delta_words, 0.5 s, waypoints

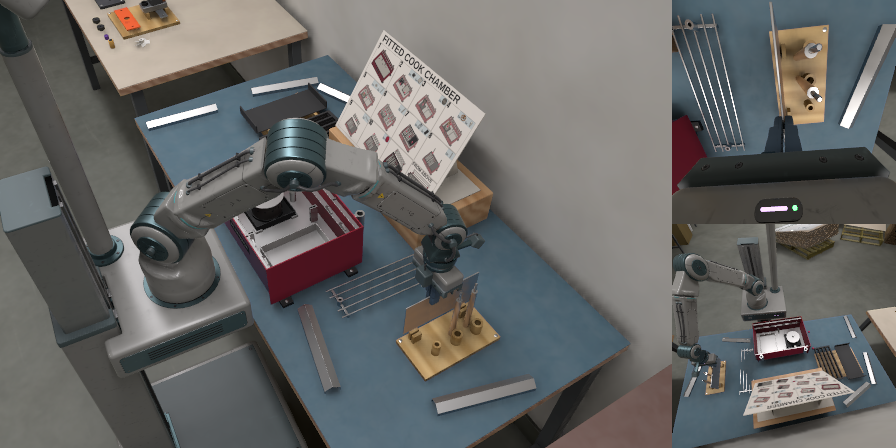R 205 1108 801, 0 100 -1, 50 -1 -87, 3. Base. Camera 1252, 0 74 68, 100 0 0

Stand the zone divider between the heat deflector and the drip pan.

R left 68 up 82 away 53 tipaway 0 close 2 B500500500
